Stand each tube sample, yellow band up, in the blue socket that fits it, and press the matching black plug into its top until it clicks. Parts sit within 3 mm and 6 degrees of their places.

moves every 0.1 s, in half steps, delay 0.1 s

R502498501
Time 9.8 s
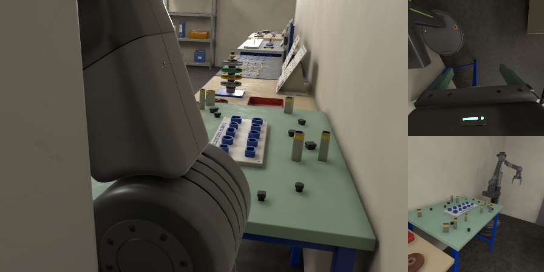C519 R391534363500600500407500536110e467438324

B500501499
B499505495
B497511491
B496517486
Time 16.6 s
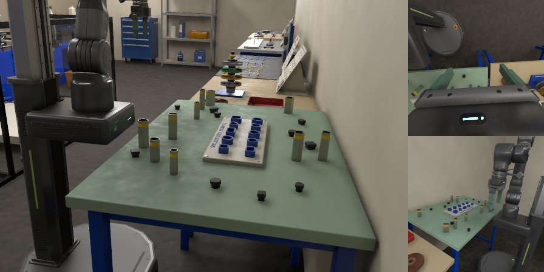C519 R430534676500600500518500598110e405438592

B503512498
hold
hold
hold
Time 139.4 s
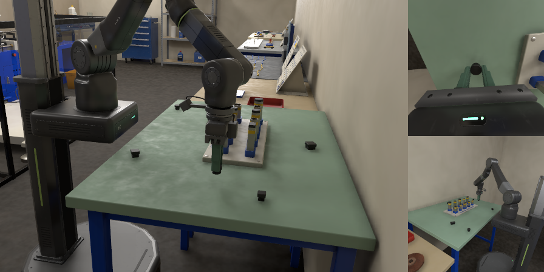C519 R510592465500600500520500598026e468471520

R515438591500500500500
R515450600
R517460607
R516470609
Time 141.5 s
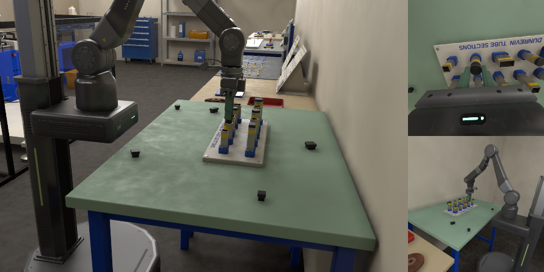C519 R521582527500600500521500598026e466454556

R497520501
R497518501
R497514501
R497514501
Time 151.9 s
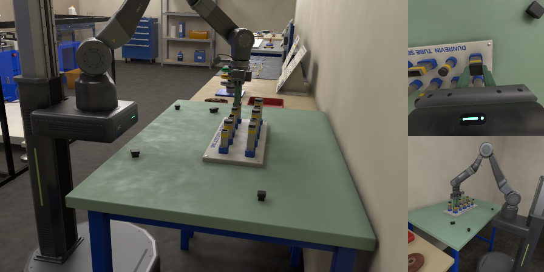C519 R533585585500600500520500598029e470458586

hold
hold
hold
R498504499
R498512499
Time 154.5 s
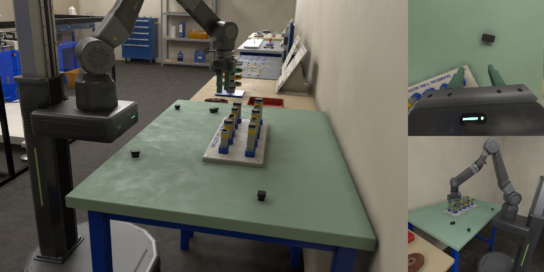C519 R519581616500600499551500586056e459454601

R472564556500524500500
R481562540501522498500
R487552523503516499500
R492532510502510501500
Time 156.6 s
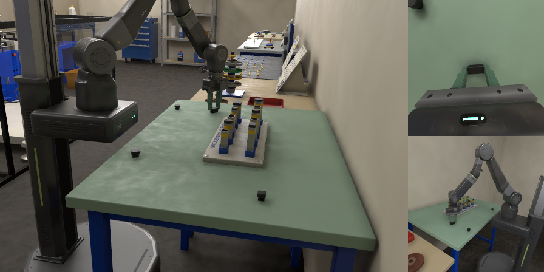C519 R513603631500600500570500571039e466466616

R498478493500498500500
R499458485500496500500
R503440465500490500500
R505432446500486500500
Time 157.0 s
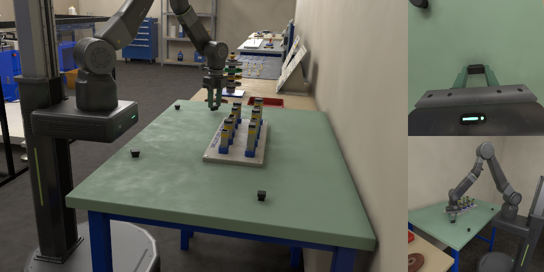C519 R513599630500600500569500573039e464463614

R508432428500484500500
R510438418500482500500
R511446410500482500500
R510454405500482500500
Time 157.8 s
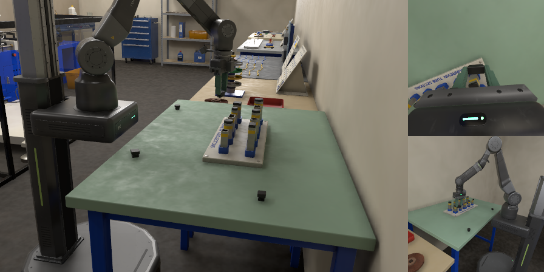C519 R518577595500600500548500587039e456450589

R512490395500482500500
R514494396498482499500
R512498395498482499500
R511502397498482499500
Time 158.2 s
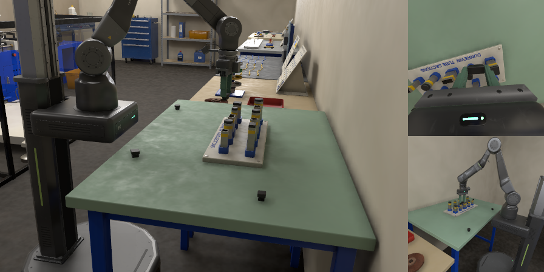C519 R521575573500600501536499593039e458449579

R511508404498484499500
R509514414498486499500
R506518434500488500500
R504518455500490500500
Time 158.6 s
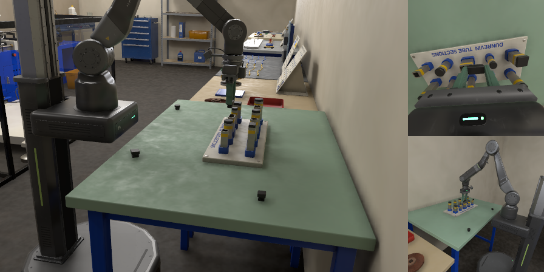C519 R524577550500600500523500597039e463452568

R500510477
R498502493
hold
hold
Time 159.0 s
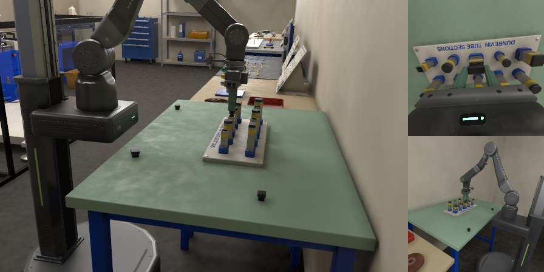C519 R525579546500600500520500598039e465453566

hold
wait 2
R499500502
hold
hold
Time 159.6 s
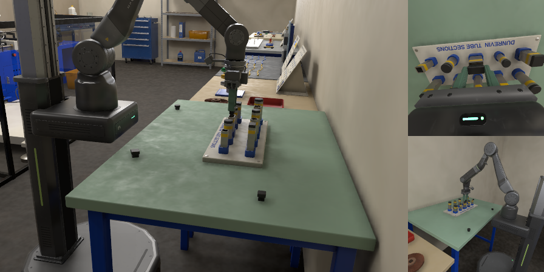C519 R525580546500600500520500598039e465453566

hold
R497506501
R497514501
R498518499
R498516499
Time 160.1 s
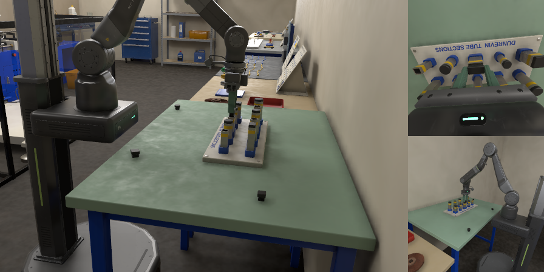C519 R525582547500600500520500598039e466454566

R498516499
R497524501
R497518501
R497516501
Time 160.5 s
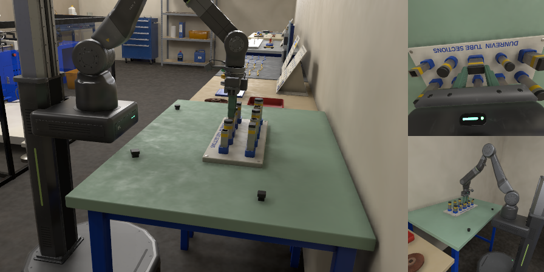C519 R525585546500600500520500598039e469455566

hold
hold
R500502500
R498488499
R497486501
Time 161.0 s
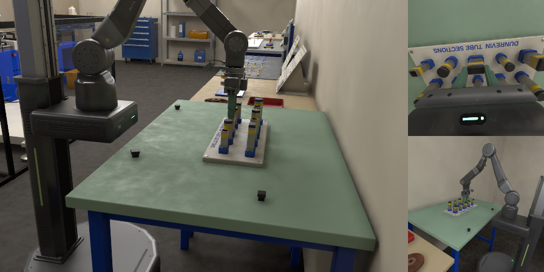C519 R525585546500600500520500598039e468455566

R497488501
hold
hold
hold
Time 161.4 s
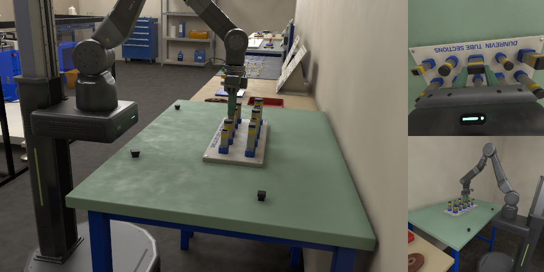C519 R525583546500600500520500598039e467454566

hold
R499506502
R499512502
hold
R497502501
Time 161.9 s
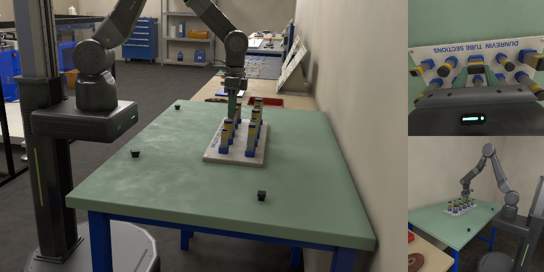C519 R525585546500600500520500598039e468455566

hold
hold
R499500502500500500517
hold
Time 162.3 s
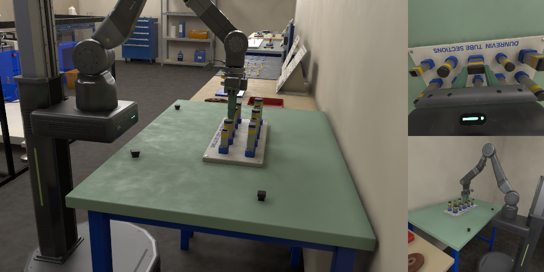C519 R525585546500600499520501598039e468455566

hold
R498500499
R494488498
R489470494500498500500
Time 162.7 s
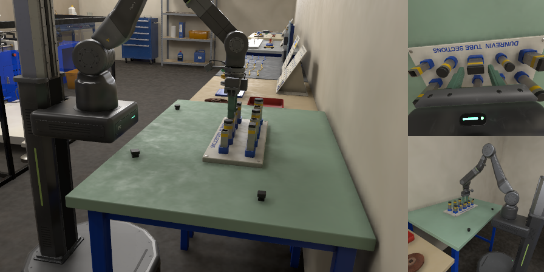C519 R525584546500600500520500598056e468455566

R470468484500494500500
R444482468500488500500
R422494458500486500500
R414498450500484500500
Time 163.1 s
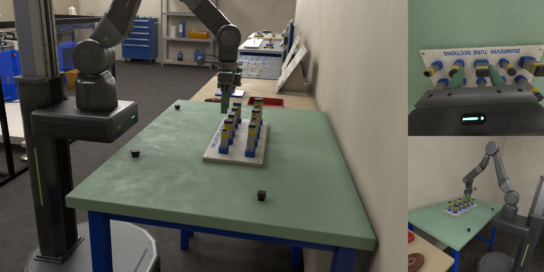C519 R514580540500600500513500599056e460450563

R410500449500484500500
R410502449500484500500
R410502451500484500500
R412504451500484500500
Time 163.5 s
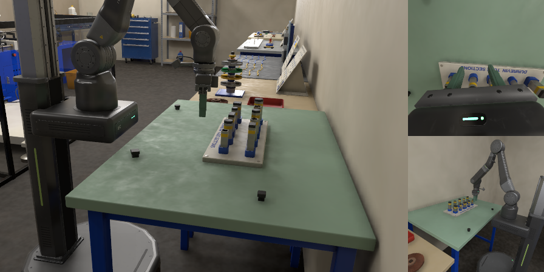C519 R498581531500600500502500600056e453447559

R412506451499484502500
R412508450497484501500
R412514450498484499500
R412518451500484500500
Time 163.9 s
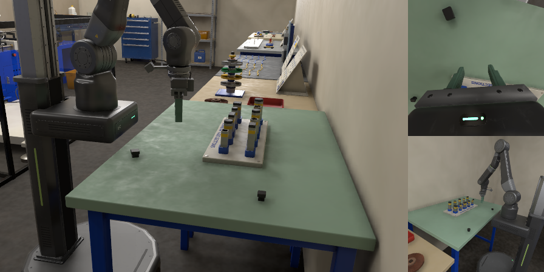C519 R479582520501600500490500599056e446444553

R413524452499484502500
R415530453499484502500
R423538456499484502500
R431546461497484501500
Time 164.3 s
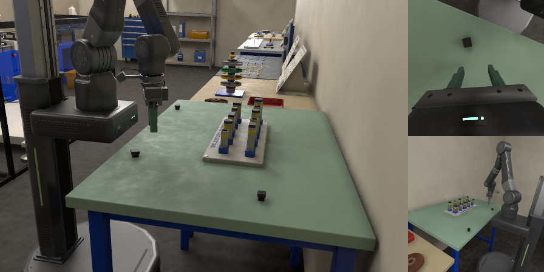C519 R461588509500600501478499598056e442445544

R447548469498488499500
R465542480500490500500
R478528490499494502500
hold
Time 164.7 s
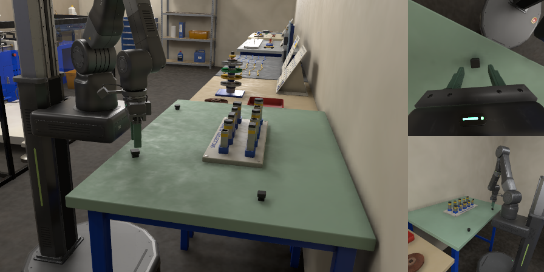C519 R451598503500600501469499595056e446451530

hold
hold
R500500500
R500504500
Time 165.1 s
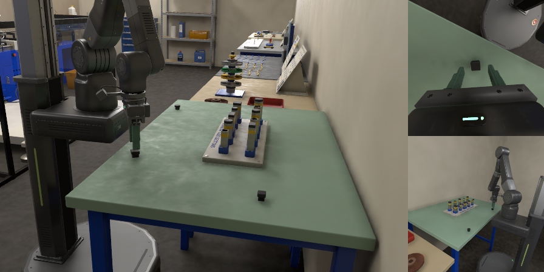C519 R450598503500600500469500595056e446451530

R500520500
R499534502
R499526502
R499510502
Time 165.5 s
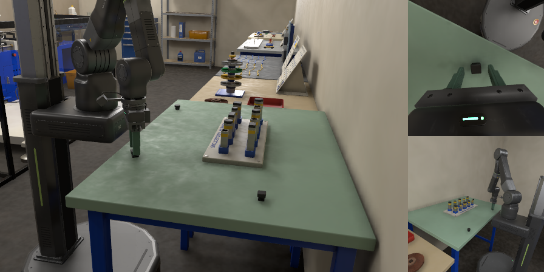C519 R450603503500600500469500595056e449454527

R499500502
hold
R499498502500500500460
R499498502500500500460
R499498502500500500460
hold
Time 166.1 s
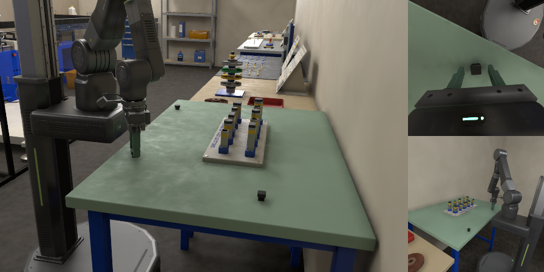C519 R450604503500600500469500595056e450455526

hold
R499500502498500499463
hold
hold
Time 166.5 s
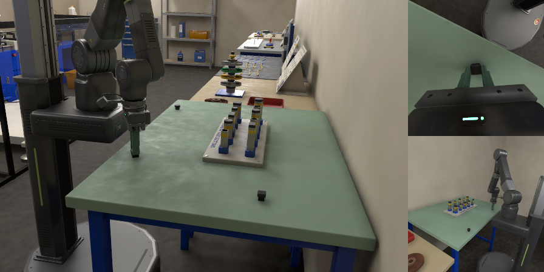C519 R450604503500600500469500595024e450455526

R500496500
R505480504500502500500
R515462510502504501500
R534446524500506500500
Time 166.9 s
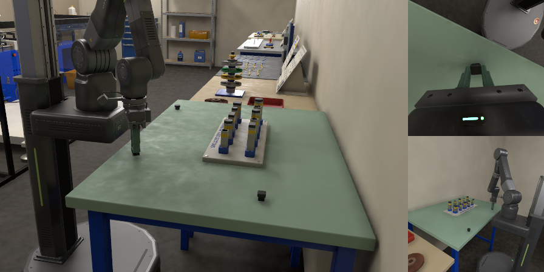C519 R452600504500600500471500596024e448452530

R554438533500510500500
R567436543500512500500
R576442548501512498500
R581448550501512498500
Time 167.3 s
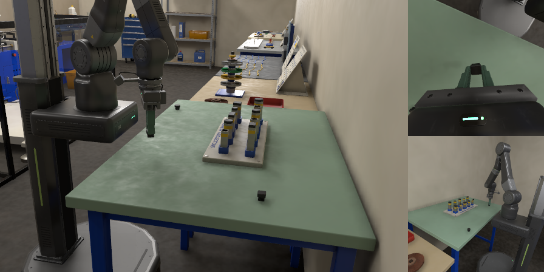C519 R463588511500600499478500597024e444446542

R585456552503514499500
R587462552502514501500
R588468555502514501500
R590474556501512498500
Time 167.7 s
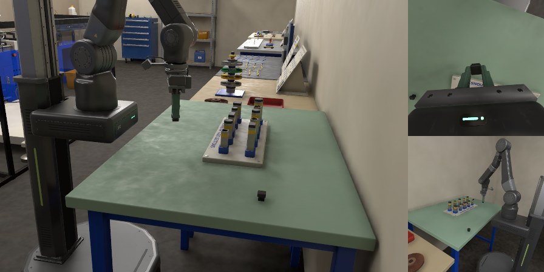C519 R484578523499600500489500599024e444443556

R593478554501512498500
R593482554501514498500
R593486554501514498500
R592488556501512498500
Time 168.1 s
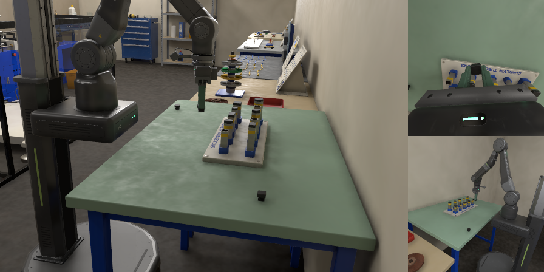C519 R504574535500600500499500600024e450445562

R592492556502512501500
R592494556502514501500
R593496554501514498500
R592498556501512498500
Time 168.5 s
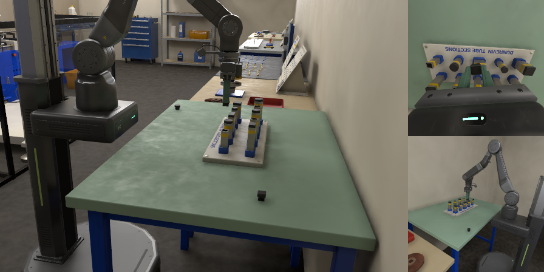C519 R524573547500600500508500600024e460450567

R590500556501512498500
R585502552501512498500
R577504546501512498500
R559506535500510500500
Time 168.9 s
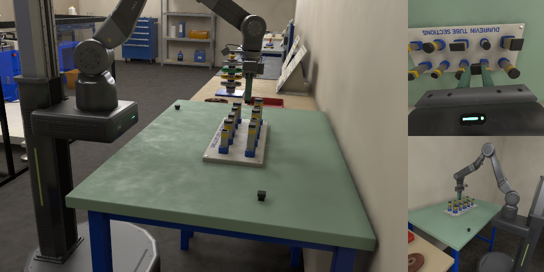C519 R543573558500600500517500598024e471457572

R541508526500506500500
R521506512
hold
R498498499501500498500
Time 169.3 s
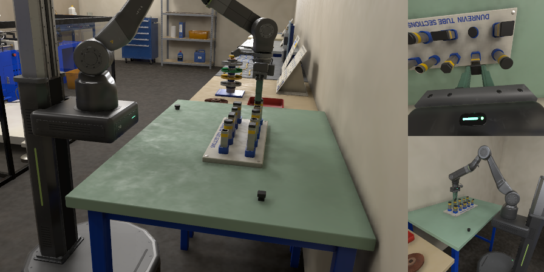C519 R549575562500600500520500598024e475461574

hold
hold
R498506499
R498514499
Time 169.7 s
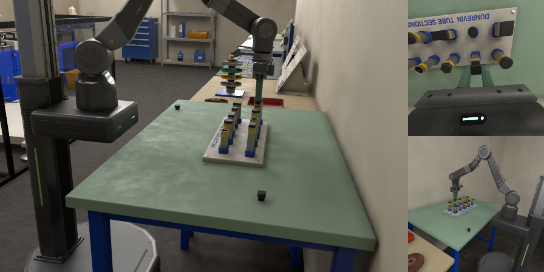C519 R549575562500600500520500598024e475460574

R498516499
R496514499
R496516499
R498524499
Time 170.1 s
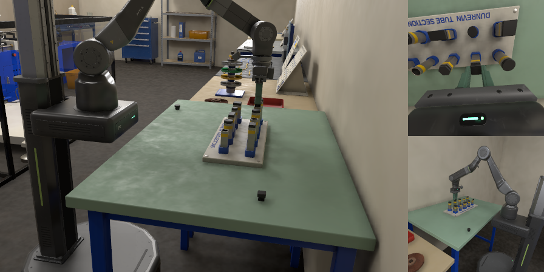C519 R548579562500600500520500598024e477462574

R500520500
R498516499
hold
R497514501
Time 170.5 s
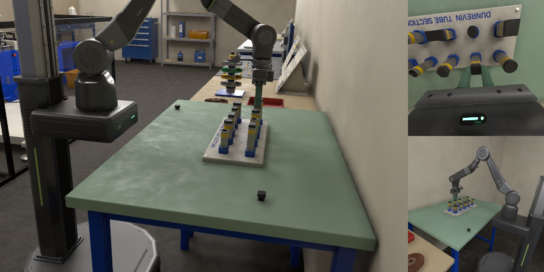C519 R548580562500600500520500598024e478463574

R497502501
R497488501
R498486499
R498488499
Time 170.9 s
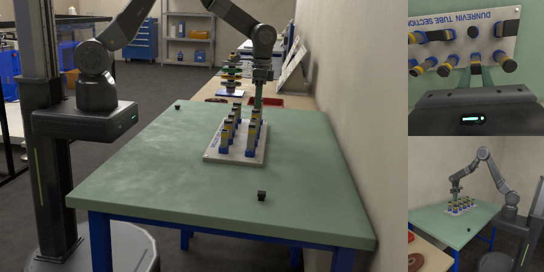C519 R549579562500600500520500598024e477462574

hold
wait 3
R498496499
hold
R498496499
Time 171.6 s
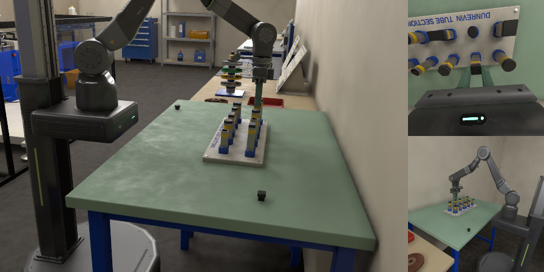C519 R548578562500600500520500598024e477462574

hold
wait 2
R498506499
R498512499
hold
